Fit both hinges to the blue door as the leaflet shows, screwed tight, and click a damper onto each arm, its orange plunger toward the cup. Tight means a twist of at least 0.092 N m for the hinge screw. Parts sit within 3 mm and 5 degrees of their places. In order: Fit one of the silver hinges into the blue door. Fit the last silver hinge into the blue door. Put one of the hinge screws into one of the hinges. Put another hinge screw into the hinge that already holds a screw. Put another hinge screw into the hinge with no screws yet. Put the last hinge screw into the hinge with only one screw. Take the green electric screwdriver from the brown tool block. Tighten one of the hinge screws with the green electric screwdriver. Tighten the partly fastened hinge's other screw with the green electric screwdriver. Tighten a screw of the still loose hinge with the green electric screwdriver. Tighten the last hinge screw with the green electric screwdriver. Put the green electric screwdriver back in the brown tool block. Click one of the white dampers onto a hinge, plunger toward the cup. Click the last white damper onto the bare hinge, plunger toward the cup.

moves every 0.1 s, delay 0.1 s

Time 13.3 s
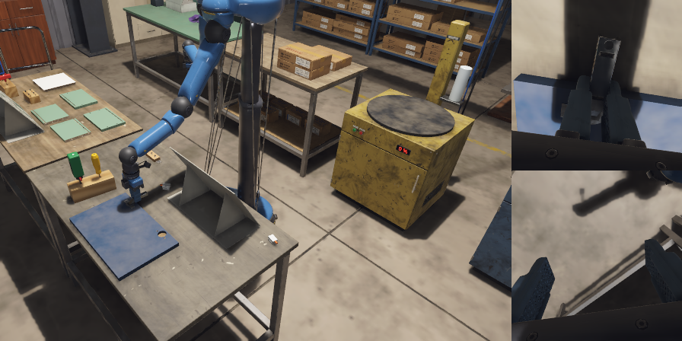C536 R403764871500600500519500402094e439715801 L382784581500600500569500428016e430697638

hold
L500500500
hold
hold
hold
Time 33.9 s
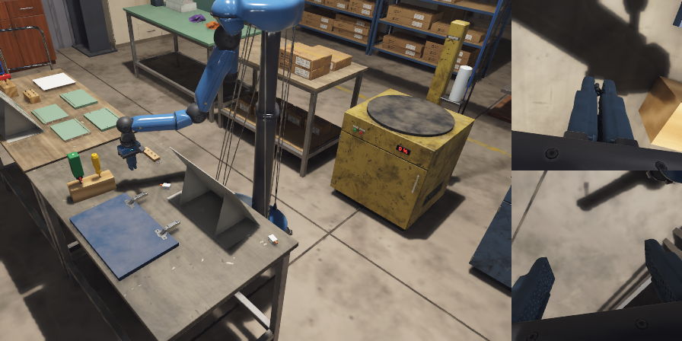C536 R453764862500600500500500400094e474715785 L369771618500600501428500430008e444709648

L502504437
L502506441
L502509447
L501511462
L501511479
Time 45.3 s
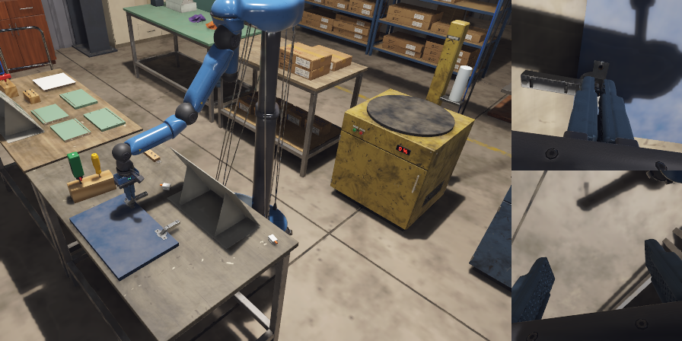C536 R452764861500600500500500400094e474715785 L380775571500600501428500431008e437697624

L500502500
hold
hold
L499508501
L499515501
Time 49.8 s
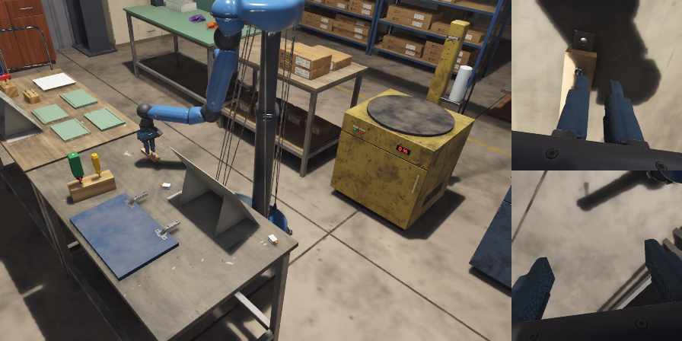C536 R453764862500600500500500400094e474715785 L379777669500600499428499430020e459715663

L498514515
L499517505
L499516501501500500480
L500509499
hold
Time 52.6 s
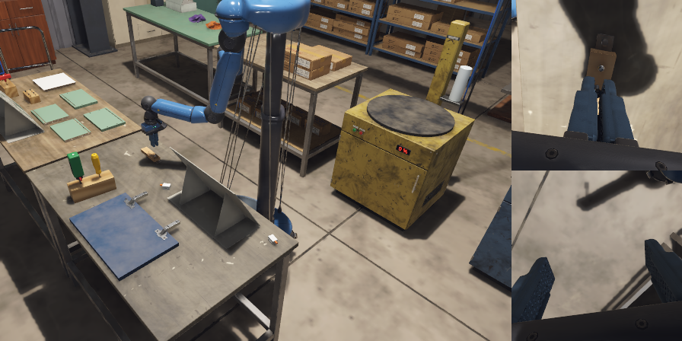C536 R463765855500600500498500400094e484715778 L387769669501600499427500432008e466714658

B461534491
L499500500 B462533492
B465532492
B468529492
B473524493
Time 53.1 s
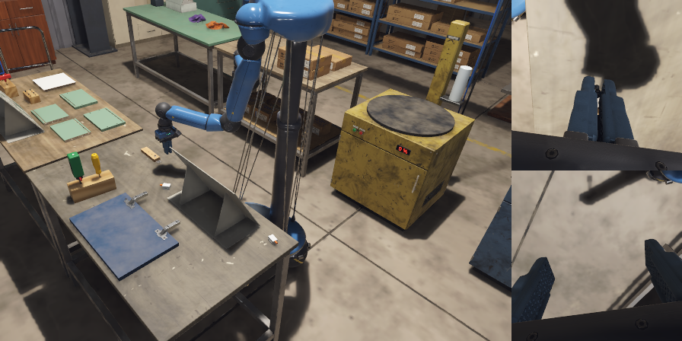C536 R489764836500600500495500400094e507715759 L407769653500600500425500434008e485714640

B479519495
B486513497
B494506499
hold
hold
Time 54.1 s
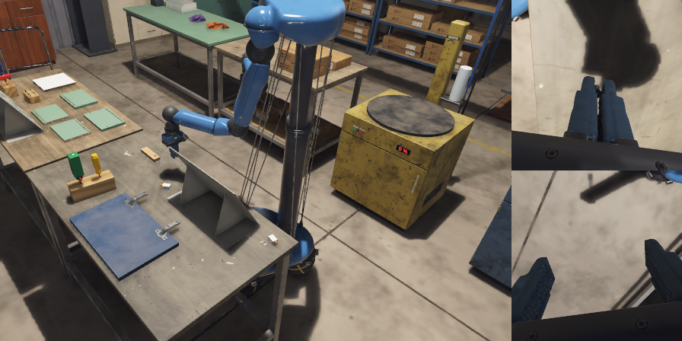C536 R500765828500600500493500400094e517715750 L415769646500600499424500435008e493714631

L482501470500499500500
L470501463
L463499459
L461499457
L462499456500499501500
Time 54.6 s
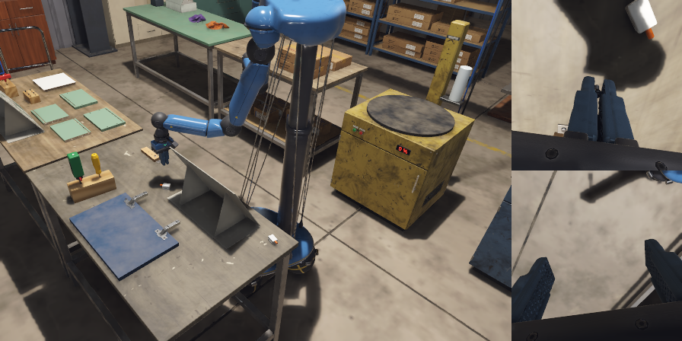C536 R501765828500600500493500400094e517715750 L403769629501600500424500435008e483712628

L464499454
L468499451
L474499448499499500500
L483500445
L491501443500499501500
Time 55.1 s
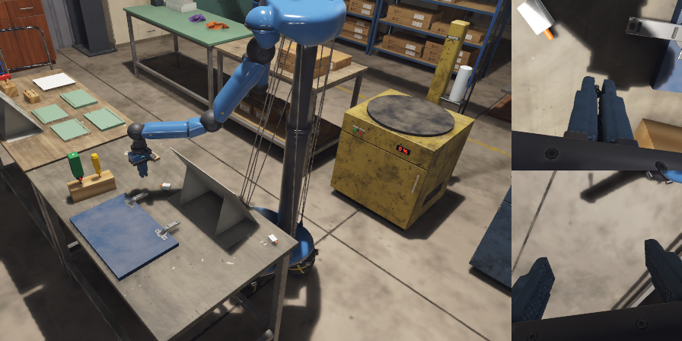C536 R501764828500600500493500400094e517715750 L385769603501600500425501433008e463700617

L502502443500499501500
L512502443
L520502445499499500500
L524502447
L529502450500499500500
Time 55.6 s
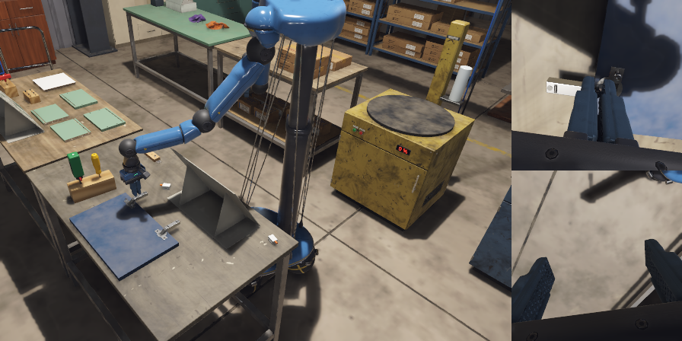C536 R501764827500600500493500400094e517715750 L387770571500600500426500432008e459694603

L533503453500499500500
L536504454
L537505456500499500500
L536507460
L532509466
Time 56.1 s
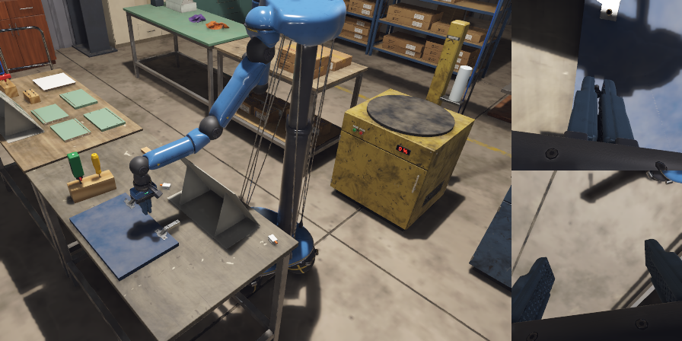C536 R501764828500600500493500400094e517715750 L405772545499600501428500431008e467696592

L521511477
L511512488499499500500
L504508496
hold
hold
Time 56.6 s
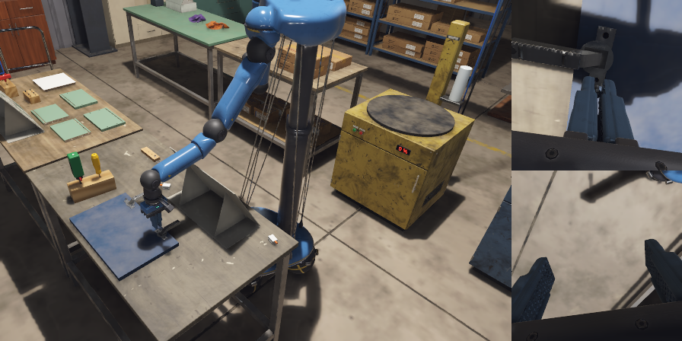C536 R501764827500600500493500400094e517715750 L415778534499600500428500430008e471695586

hold
L500507501
L499514502500500499500
L499513502
L499508501
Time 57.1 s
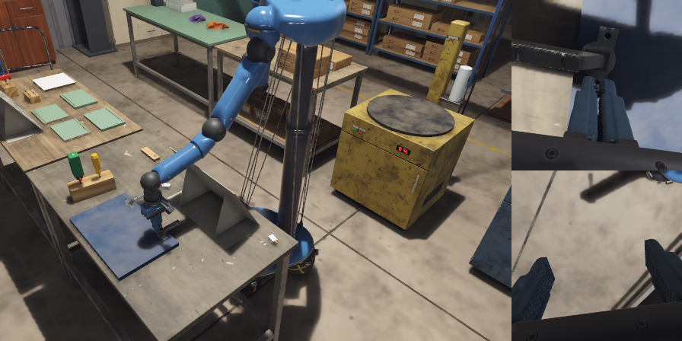C536 R501764828500600500493500400094e517715750 L415781535500600500428500430008e469693585

L500506500
L500505499
hold
hold
L501502501
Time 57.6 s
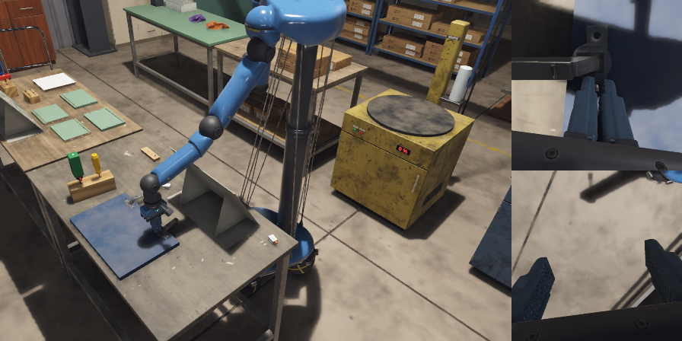C536 R501765828500600500493500400094e517715750 L415783534500600499428499430008e467691584

L501500502
L501499502
hold
hold
L501499500
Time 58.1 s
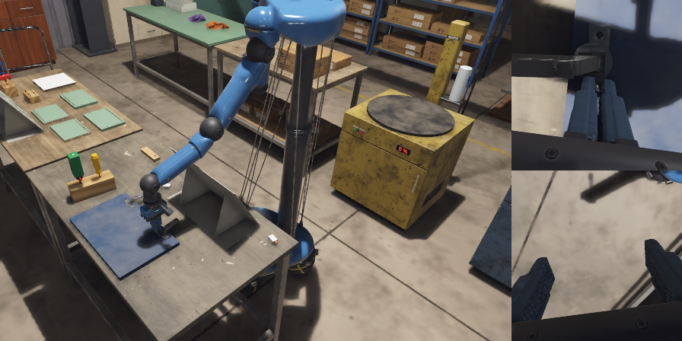C536 R500764827500600500493500400094e517715750 L415783535500600500428500430008e468692585

hold
L500499499
hold
L500498500
hold
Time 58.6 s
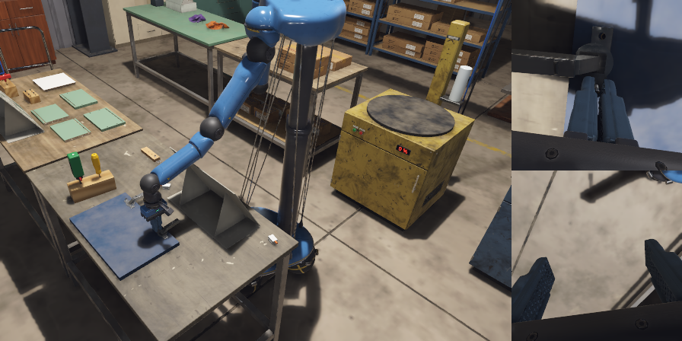C536 R501764827500600500493500400094e517715750 L415783535500600500428500430008e468692585

hold
L500500500
hold
hold
L500496500
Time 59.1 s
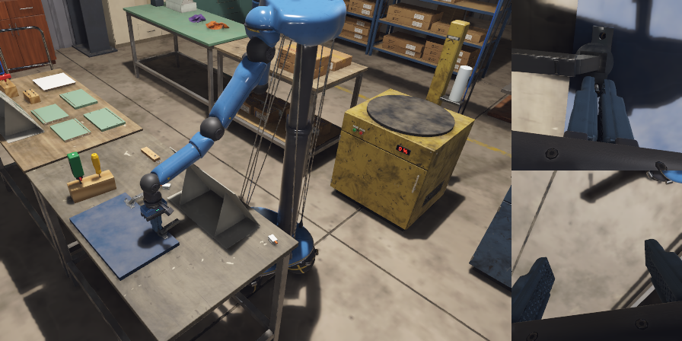C536 R501764828500600500493500400094e517715750 L415783535500600500428500430008e468692585

L500490500
L501488500
L501488501
L500492500
L500497500
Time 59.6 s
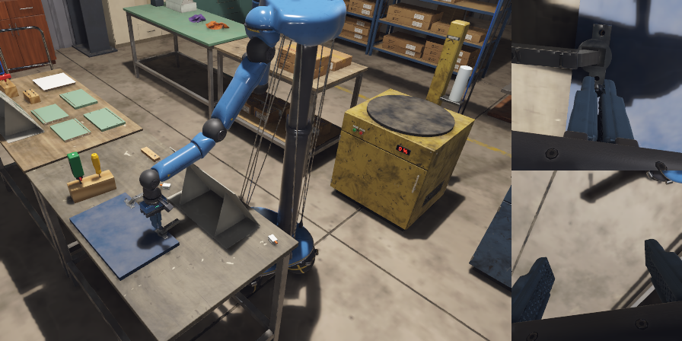C536 R501764828500600500493500400094e517715750 L415777535500600500428500430008e470695587

hold
hold
hold
L500506501
L500512501
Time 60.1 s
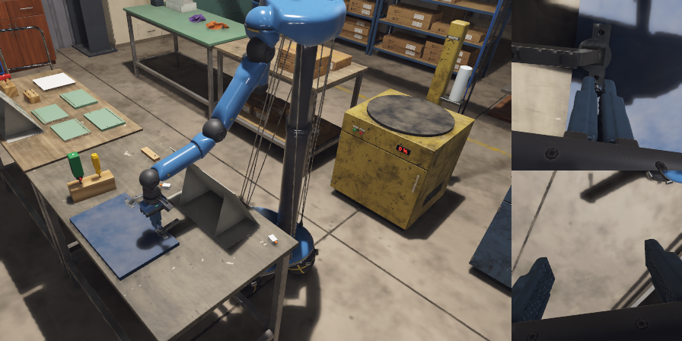C536 R501764827500600500493500400094e517715750 L415778535500600500428500430008e470695587

L500512500
L499509500
L500508500
L500506500
L500505500
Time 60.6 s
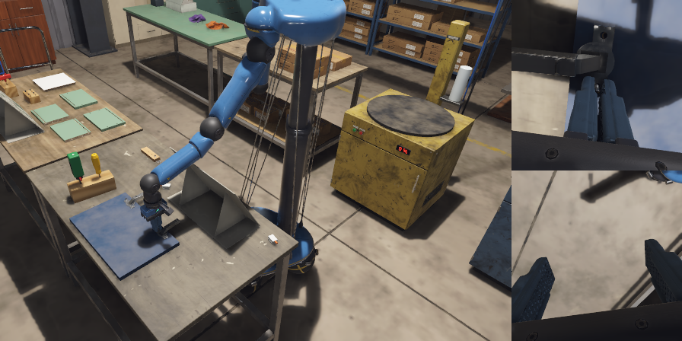C536 R501764827500600500493500400094e517715750 L415784535500600500428500430008e468692585

L500504500
hold
hold
L500501500
L500498500
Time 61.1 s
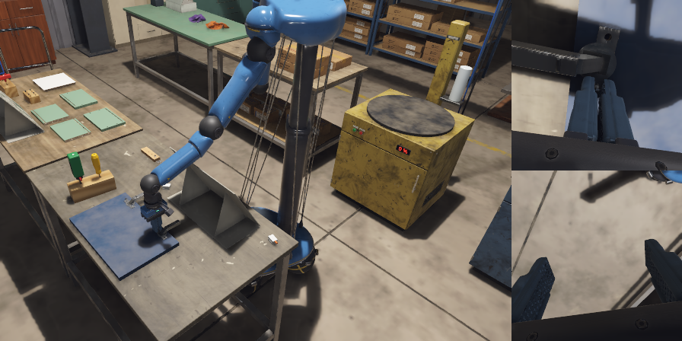C536 R501765828500600500493500400094e517715750 L415784535500600500428500430008e467691584

L500497500
hold
hold
L500498500500500500512
L500500500
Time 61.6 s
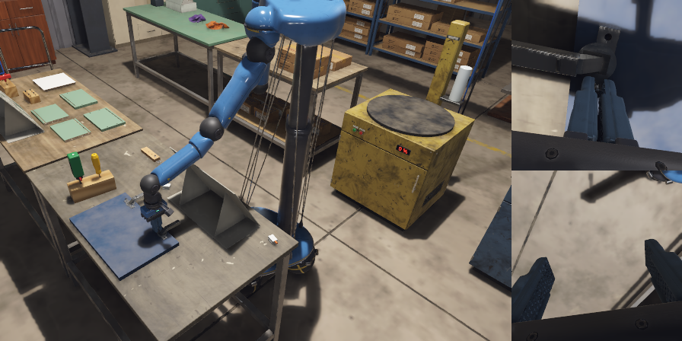C536 R501764827500600500493500400094e517715750 L415784535500600500428500430008e468692585

hold
hold
hold
hold
hold
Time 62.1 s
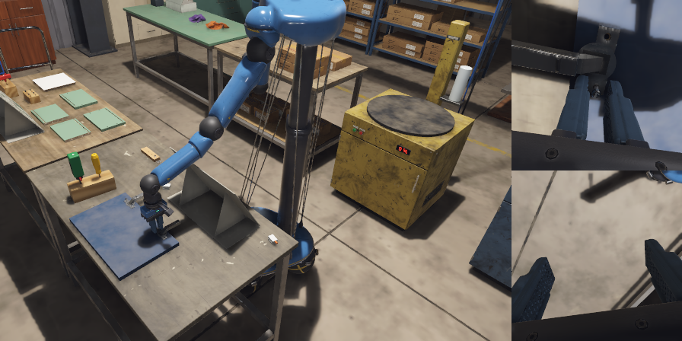C536 R501764827500600500493500400094e517715750 L415784535500600500428500430020e468692584

hold
L500489500
L499478501
L493473507
L486472516
L478473530
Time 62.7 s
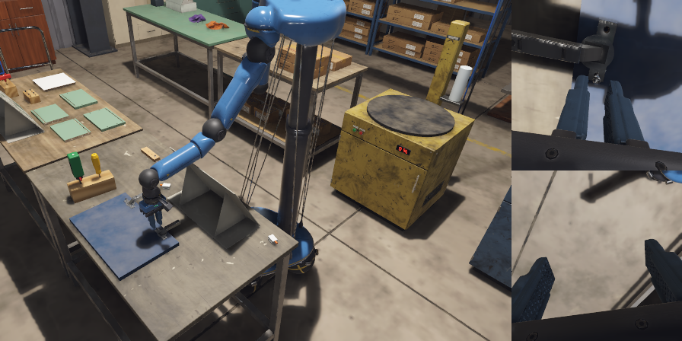C536 R501764827500600500493500400094e517715750 L414776536500600500428500430020e470695588

L473477543
L473482551
L475486555
L479490557
L481492558
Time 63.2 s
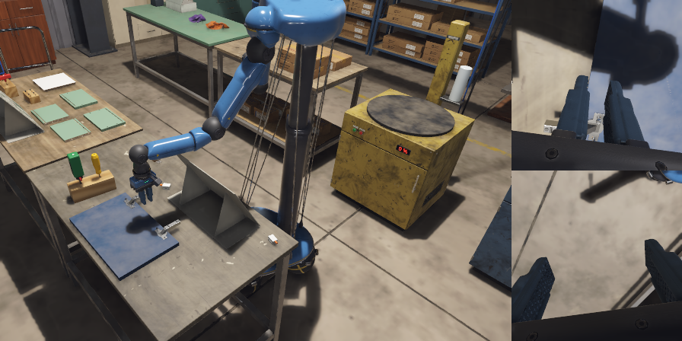C536 R501764828500600500493500400094e517715750 L400765559501600500428500430020e469700600

L484494559
L486495559
L488497560
L489498560
L491499561
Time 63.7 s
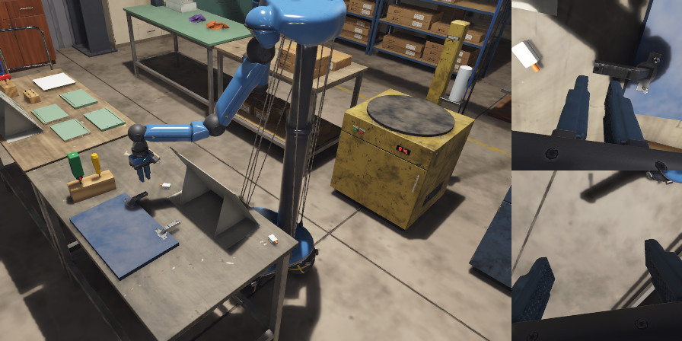C536 R501764827500600500493500400094e517715750 L391761596500600500428500430020e468704617

L492500561
L492501561
L493502560
L494503560
L495505561
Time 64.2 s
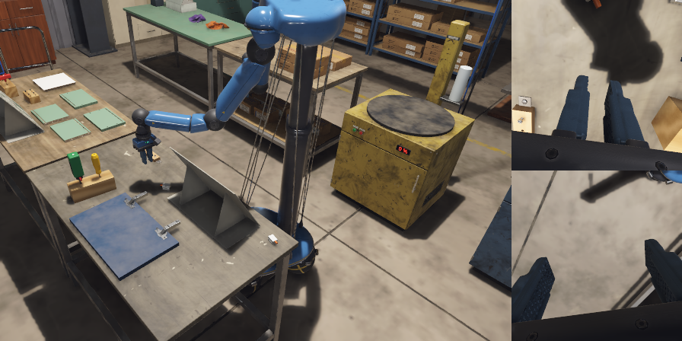C536 R501764828500600500493500400094e517715750 L387762629501600500428500430020e466704629

L496507561
L496508560
L496511556
L496513550
L498513535
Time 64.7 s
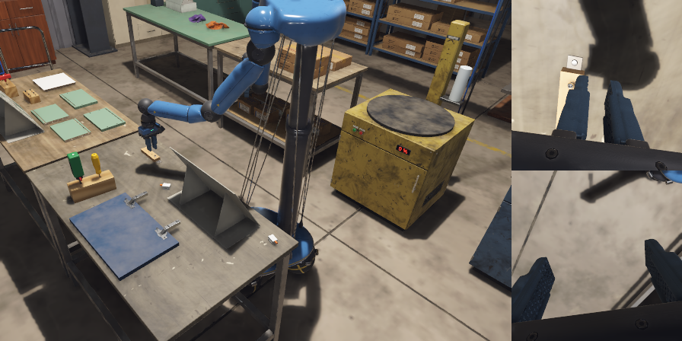C536 R501764828500600500493500400094e517715750 L385766659501600500428500430020e462700640

L499512519
L499507507
hold
hold
L501500499
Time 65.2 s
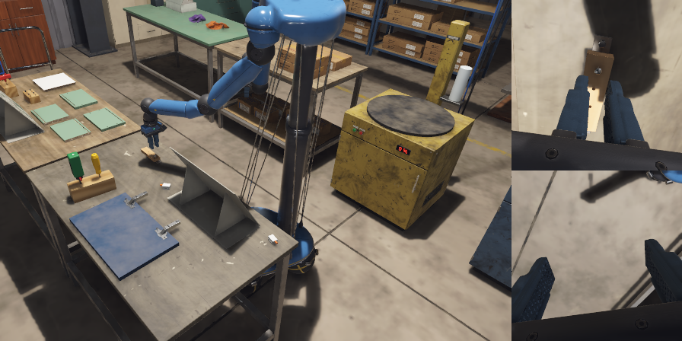C536 R501764828500600500493500400094e517715750 L384771669501600500428500430020e458696645

L501501500
L500508500
L499517500
L499524499500500501500
L499526499
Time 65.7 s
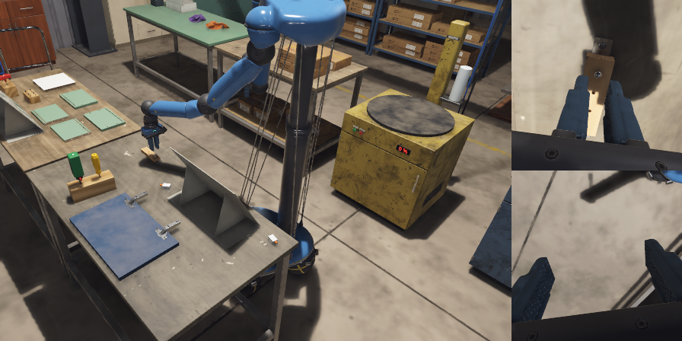C536 R501764828500600500493500400094e517715750 L384775669501600500428500430020e457695645

L499522500
L500515500
L500508500
L500502500
hold
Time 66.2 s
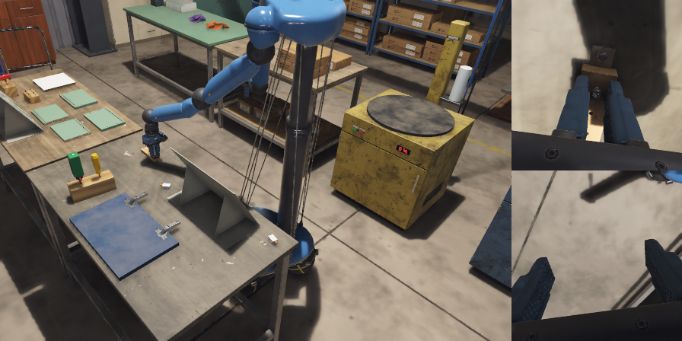C536 R501764828500600500493500400094e517715750 L384785669500600500428500430020e452689647

L501499500500500500480
hold
L500500500
hold
hold
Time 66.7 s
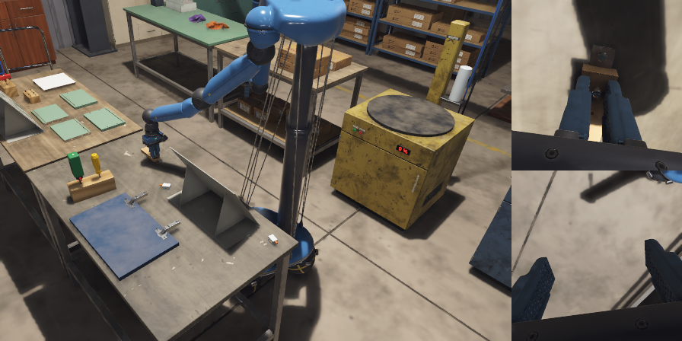C536 R501764827500600500493500400094e517715750 L384785669500600500428500430010e452689647

hold
hold
hold
L500491500
L500481497
L501476486
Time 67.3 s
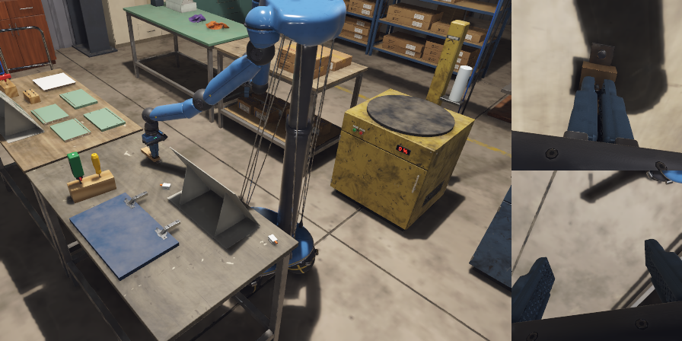C536 R501764828500600500493500400094e517715750 L384783669500600500428500430008e453691647

L502475473
L502476458
L502478447500499500500
L502481441
L503483440500499499500
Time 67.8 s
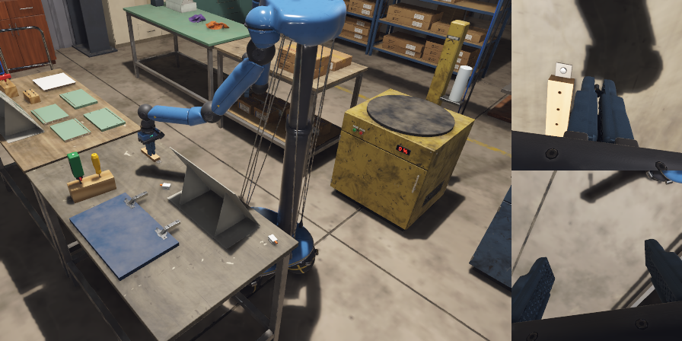C536 R501764827500600500493500400094e517715750 L385769646499600501429500430008e464702634

L504486440
L506489439499499500500
L506490439
L507492440500499500500
L509494440
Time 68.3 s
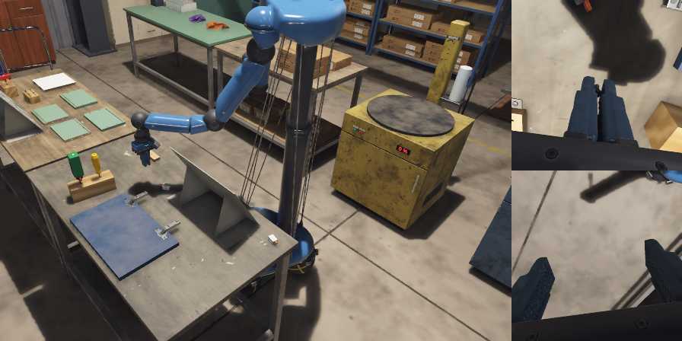C536 R501764828500600500493500400094e517715750 L388762612499600501430500428008e467704621

L510496439499499500500
L511497440499499500500
L513498440
L515501441499499500500
L517503442
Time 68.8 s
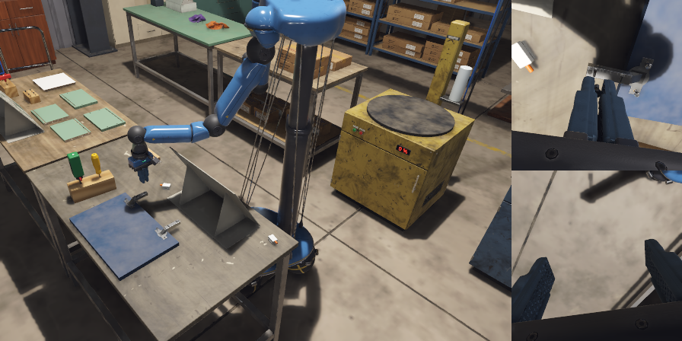C536 R501764828500600500493500400094e517715750 L393761582499600501431500427008e468703611

L519504442500499500500
L522506443500499500500
L524509445
L527511447499499499500
L530513449
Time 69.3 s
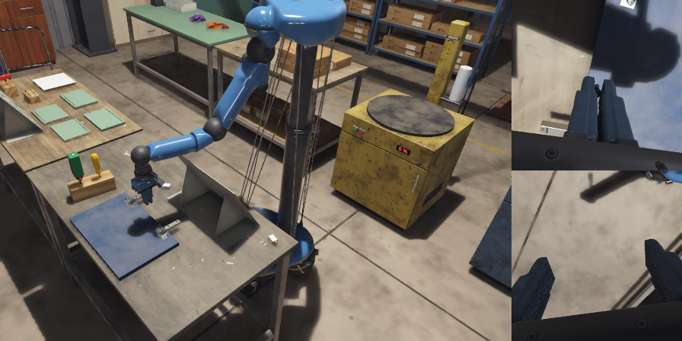C536 R501764827500600500493500400094e517715750 L405765551500600501432500426008e470700598

L532516452499499500500
L533520458
L531520465500499500500
L523519478500499500500
L514515489
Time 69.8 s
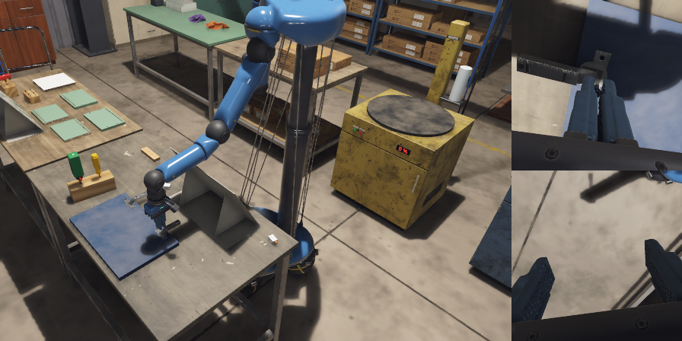C536 R501764827500600500493500400094e517715750 L422775528500600501434501425008e474696585

L506508496
hold
hold
L500500501
hold
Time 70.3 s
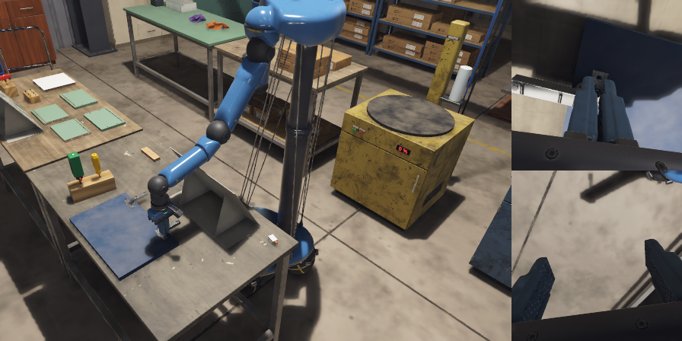C536 R501764828500600500493500400094e517715750 L424778526500600500434500425008e475695583

hold
L499507499
L499513499
L499511499
L499508499499500500500
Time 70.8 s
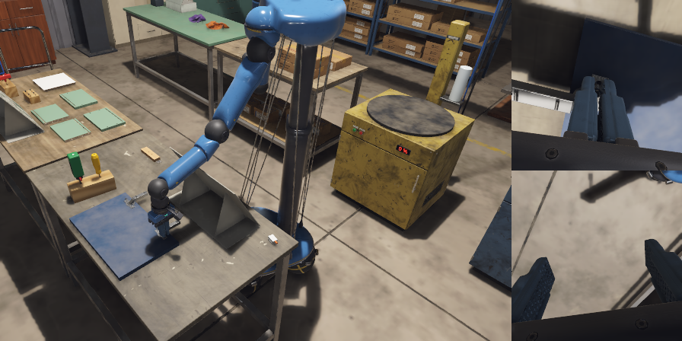C536 R501764827500600500493500400094e517715750 L424782526500600501434500425008e473693581

L500506499
L500505500
L500504500
hold
L500501500
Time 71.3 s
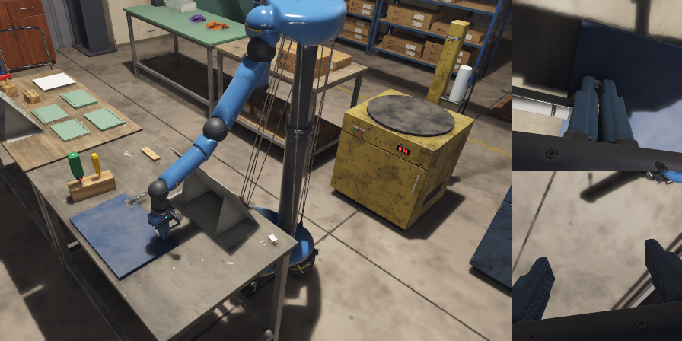C536 R501765828500600500493500400094e517715750 L424784526500600500434500425008e472691580

L500498500
hold
hold
hold
L500499500500500500512
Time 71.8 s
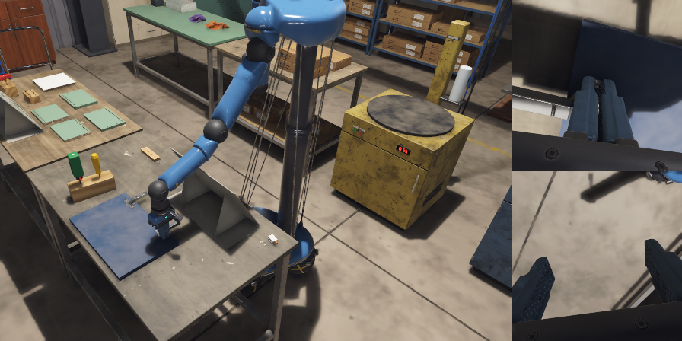C536 R501764827500600500493500400094e517715750 L424784526500600500434500425008e472692581

L500500500
hold
hold
hold
hold
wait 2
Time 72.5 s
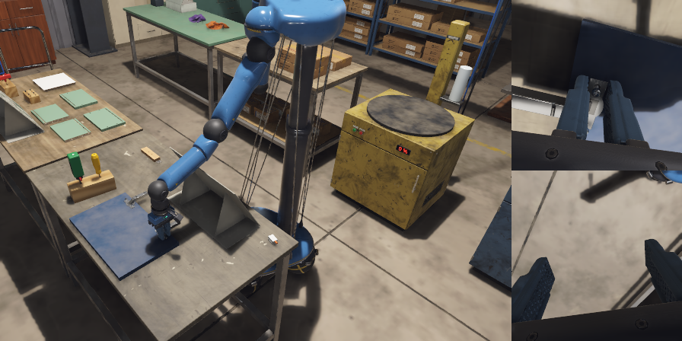C536 R501764827500600500493500400094e517715750 L424784526500600500434500425020e472692580

L500490500
L500478500500498501512
L500465499499488502500
L500454499498477503527
L498445498497470504500
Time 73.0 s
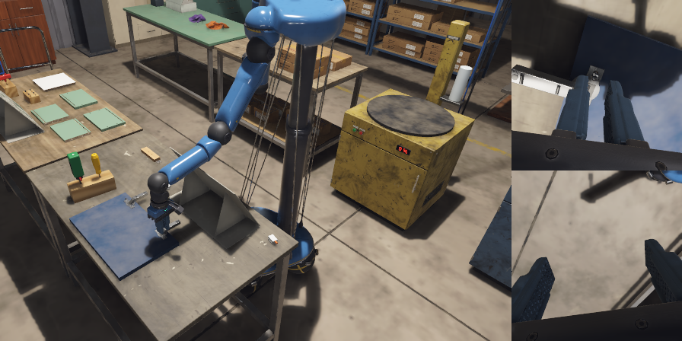C536 R501764827500600500493500400094e517715750 L424772525498600498444498417020e476697584

L497441497497466504540
L496440495498465505527
L494440493499465506516
L492440489499464507500
L489440486499464507500
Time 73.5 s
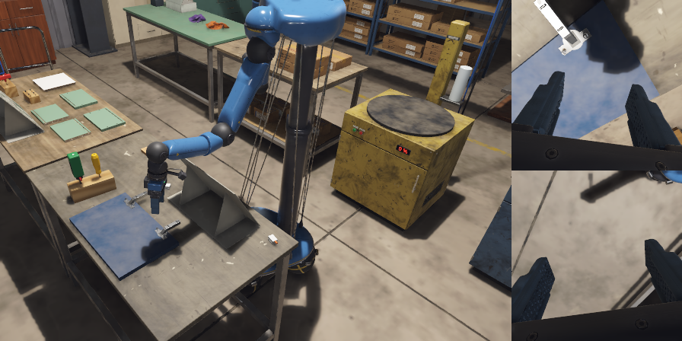C536 R501764828500600500493500400094e517715750 L421740523491599490505491401064e479700587

L487442484500465508500
L485443482501466509500
L487445483501468508500
L489450486501471508500
L493463491500479506500
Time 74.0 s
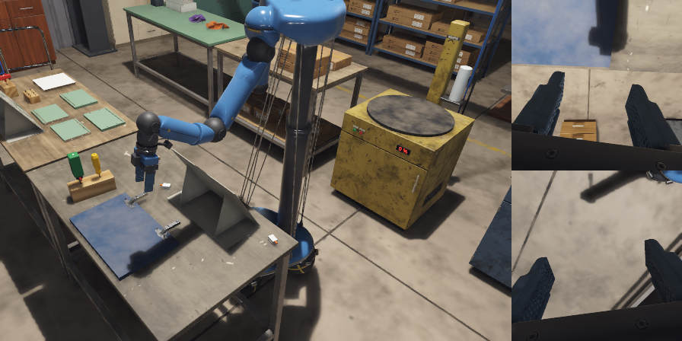C536 R501764827500600500493500400094e517715750 L414709514485597483565496424064e471689578

L496476495500487504500
L498488498500493502500
hold
hold
hold
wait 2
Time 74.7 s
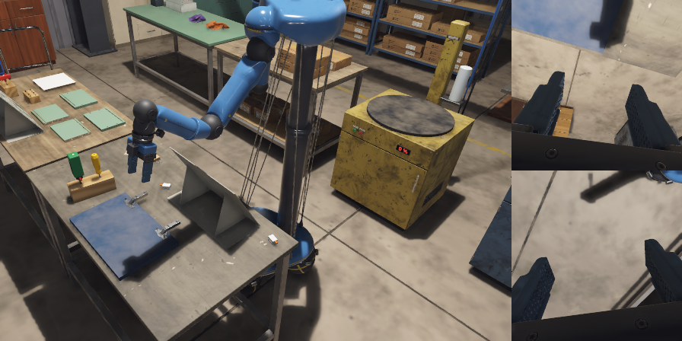C536 R501764827500600500493500400094e517715750 L413700512483597480577500437064e468684575

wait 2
B501499499
B505497497
L500500500 B510493494
B516489491
L497500503500500500500 B521486487
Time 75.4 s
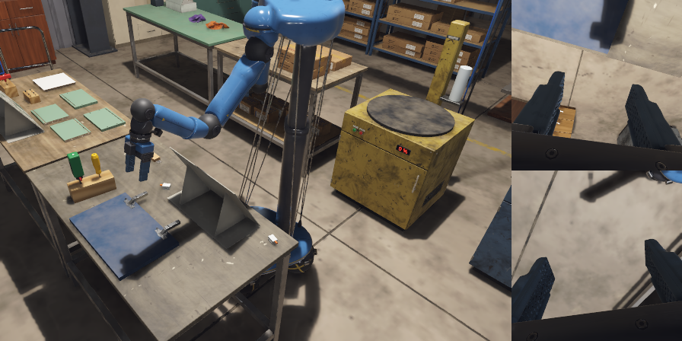C536 R500764830500600500492500400094e516715752 L409700515483597481576501435064e465685577

B525483484
B528480482
B531478481
B534476479
B536475478
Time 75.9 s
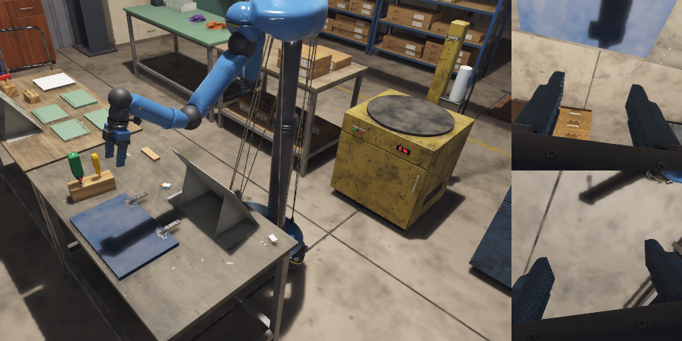C536 R495764844500600500486500401094e507715764 L383700536481597482572501431064e446685593

B537474477
B537474476
B537474476
B536475478
B534476479
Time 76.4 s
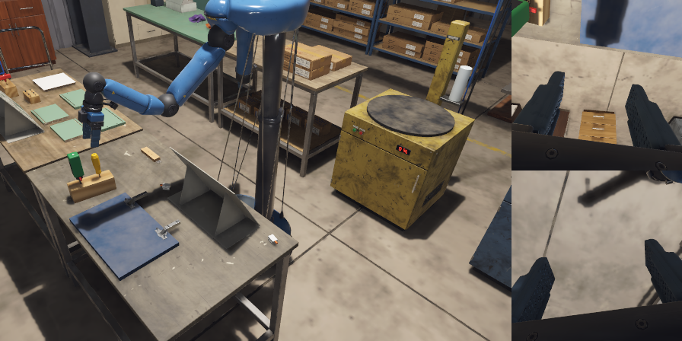C536 R491765863500600500477500403094e496715782 L351700567480597483565501424064e419685617

B531478481
B527481483
B524484485
B520486487
B515490490
